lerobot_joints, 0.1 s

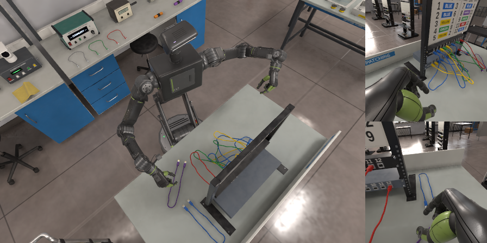R joints 21 44 -7 95 67 -62 30, 545 -292 145, 9 63 -77, 99 -16 -1, 14, tips 15 26 125, 15 68 126, 7 44 74, -10 40 66, -21 39 60. L joints -27 65 54 103 114 -86 5, 332 421 284, -11 -63 -77, -99 17 1, 14, tips 15 -26 124, 15 -67 126, 7 -44 74, -10 -40 66, -21 -39 60. Torso joints 447. Base. Camera 859 -321 1322, -46 18 -87, 45 89 -6
{"right_j1.pos": 21.5, "right_j2.pos": 44.0, "right_j3.pos": -6.6, "right_j4.pos": 94.8, "right_j5.pos": 67.0, "right_j6.pos": -62.3, "right_j7.pos": 30.0, "right_grip.pos": 15, "right_thumb_x.pos": 14.8, "right_thumb_y.pos": 26.4, "right_thumb_z.pos": 124.6, "right_index_x.pos": 15.0, "right_index_y.pos": 67.9, "right_index_z.pos": 125.7, "right_middle_x.pos": 6.7, "right_middle_y.pos": 43.7, "right_middle_z.pos": 73.6, "right_ring_x.pos": -9.9, "right_ring_y.pos": 39.8, "right_ring_z.pos": 66.1, "right_little_x.pos": -21.0, "right_little_y.pos": 39.4, "right_little_z.pos": 59.6, "left_j1.pos": -26.6, "left_j2.pos": 64.9, "left_j3.pos": 54.5, "left_j4.pos": 102.9, "left_j5.pos": 113.9, "left_j6.pos": -86.3, "left_j7.pos": 5.3, "left_grip.pos": 15, "left_thumb_x.pos": 15.4, "left_thumb_y.pos": -26.3, "left_thumb_z.pos": 124.5, "left_index_x.pos": 15.3, "left_index_y.pos": -67.3, "left_index_z.pos": 125.6, "left_middle_x.pos": 6.6, "left_middle_y.pos": -43.8, "left_middle_z.pos": 74.4, "left_ring_x.pos": -9.9, "left_ring_y.pos": -40.1, "left_ring_z.pos": 65.9, "left_little_x.pos": -21.0, "left_little_y.pos": -39.4, "left_little_z.pos": 59.5, "t1.pos": 447.2, "forward.pos": 0.0, "left.pos": 0.0, "turn_left.pos": 0.0}

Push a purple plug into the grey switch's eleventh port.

{"right_j1.pos": 23.9, "right_j2.pos": 43.5, "right_j3.pos": -8.3, "right_j4.pos": 88.3, "right_j5.pos": 76.0, "right_j6.pos": -64.8, "right_j7.pos": 16.0, "right_grip.pos": 15, "right_thumb_x.pos": 14.7, "right_thumb_y.pos": 26.5, "right_thumb_z.pos": 124.6, "right_index_x.pos": 14.9, "right_index_y.pos": 67.6, "right_index_z.pos": 125.6, "right_middle_x.pos": 6.6, "right_middle_y.pos": 43.7, "right_middle_z.pos": 73.8, "right_ring_x.pos": -10.0, "right_ring_y.pos": 39.7, "right_ring_z.pos": 65.9, "right_little_x.pos": -20.8, "right_little_y.pos": 39.6, "right_little_z.pos": 59.2, "left_j1.pos": -26.6, "left_j2.pos": 64.9, "left_j3.pos": 54.5, "left_j4.pos": 102.9, "left_j5.pos": 113.9, "left_j6.pos": -86.3, "left_j7.pos": 5.3, "left_grip.pos": 15, "left_thumb_x.pos": 15.4, "left_thumb_y.pos": -26.4, "left_thumb_z.pos": 124.5, "left_index_x.pos": 15.1, "left_index_y.pos": -67.1, "left_index_z.pos": 125.6, "left_middle_x.pos": 6.6, "left_middle_y.pos": -43.9, "left_middle_z.pos": 74.6, "left_ring_x.pos": -9.9, "left_ring_y.pos": -40.0, "left_ring_z.pos": 65.5, "left_little_x.pos": -20.7, "left_little_y.pos": -39.4, "left_little_z.pos": 59.6, "t1.pos": 447.2, "forward.pos": -0.1, "left.pos": 0.2, "turn_left.pos": 0.0}
